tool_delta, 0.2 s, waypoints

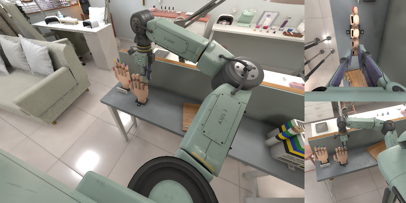R -35 358 482, 0 100 1, 45 0 89, 16. Base. Camera 566, 0 75 66, 100 0 0

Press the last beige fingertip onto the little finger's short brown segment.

R500499509500500500491 B500500500
